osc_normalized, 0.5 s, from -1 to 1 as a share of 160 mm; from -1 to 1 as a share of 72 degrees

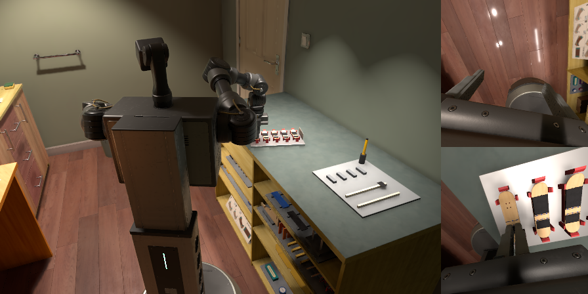R 542 -312 889, 0 0 -100, 13 -99 0, 5. L 550 313 734, 0 0 -100, 0 -100 0, 110. Camera -863 -307 1650, 85 11 -51, 11 -99 -4

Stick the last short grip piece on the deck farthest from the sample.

[-0.087, -0.126, 0.148, -0.001, 0.000, 0.004, 0.42, 0.000, 0.000, 0.000, 0.000, 0.000, 0.000, -1.00]
